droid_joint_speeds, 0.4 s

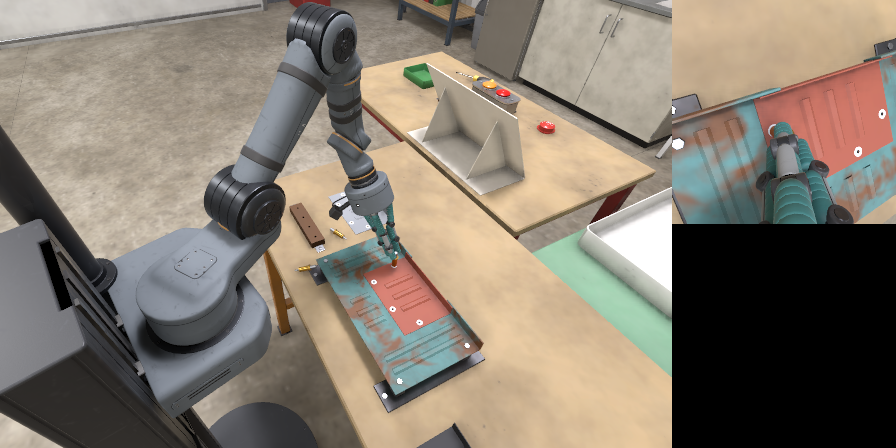R joints -23 11 37 133 -84 32 59, 512 -12 96, 13 -43 -89, 28 -85 45, 11. Torso joints 879. Base. Camera 28 -405 802, 44 55 -71, 78 -62 -1

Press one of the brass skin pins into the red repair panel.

[0.00, 0.00, 0.05, 0.00, -0.09, -0.01, 0.10, 1.00, -0.001, 0.000, 0.000, 0.000]
